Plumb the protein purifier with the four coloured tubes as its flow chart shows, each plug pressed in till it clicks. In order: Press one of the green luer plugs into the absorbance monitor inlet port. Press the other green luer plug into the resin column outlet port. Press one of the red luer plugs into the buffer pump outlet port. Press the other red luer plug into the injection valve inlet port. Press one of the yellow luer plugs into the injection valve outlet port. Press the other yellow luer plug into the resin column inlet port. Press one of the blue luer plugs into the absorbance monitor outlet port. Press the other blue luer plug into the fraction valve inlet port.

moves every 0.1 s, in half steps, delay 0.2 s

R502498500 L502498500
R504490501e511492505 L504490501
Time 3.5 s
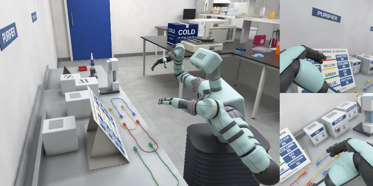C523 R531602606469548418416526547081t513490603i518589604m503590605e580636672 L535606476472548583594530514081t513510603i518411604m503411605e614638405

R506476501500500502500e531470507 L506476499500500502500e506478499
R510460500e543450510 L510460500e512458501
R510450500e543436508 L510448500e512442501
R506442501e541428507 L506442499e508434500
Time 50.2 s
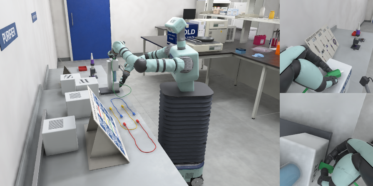C523 R455668694466527410489594533002t512529591i515551592m505538553e517628783 L447608690519576562595502469002t514471604i514451606m505462553e502596597

Rt507521485
hold
R499494496
R504496499
R508496500
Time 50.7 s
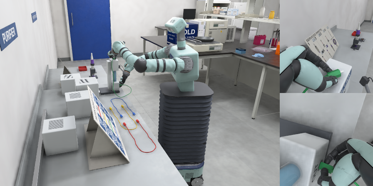C523 R455668694466527410488594533002t512529591i515551592m505538553e517628783 L447608690519576562595502469002t514471604i514451606m505462553e502596597

hold
R506496500
hold
hold
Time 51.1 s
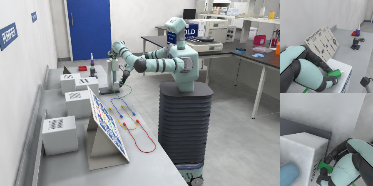C523 R455668694466527410488594532003t514529591i515551592m505538553e517628784 L447608690519576562595501469002t515472604i514452606m505462553e502596597

hold
Rt503513492i502488493
Rt500501500i500499500
Rt500499500i500501500
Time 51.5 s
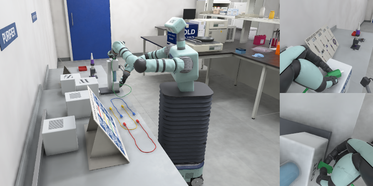C523 R456668694466527410488594532003t514529591i515551592m505538553e517628784 L447608690519576562595501469002t515472604i514452606m505462553e502596597

Rt500498500i500502500
Rt500497500i500502500
Rt500496500i500503500
Rt500495500i500504500m500499503
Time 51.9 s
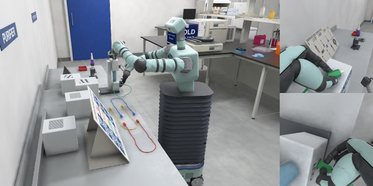C523 R456668694466527410488594532004t514528591i515552592m505538553e518628784 L447608690519576562595501469002t515472604i514452606m505462553e502596597

Rt500497499i500502499m500500505
Rm500500505
Rm500500505
R506496508t500496500i499504500m500500504 L504506499
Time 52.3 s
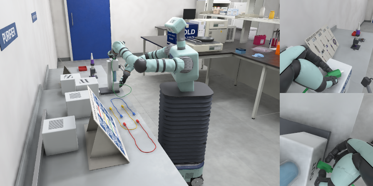C523 R456668694466527410488594532010t514524591i515555592m505537556e518628784 L447608690519576562595502469002t515472604i514452606m505462553e502596597

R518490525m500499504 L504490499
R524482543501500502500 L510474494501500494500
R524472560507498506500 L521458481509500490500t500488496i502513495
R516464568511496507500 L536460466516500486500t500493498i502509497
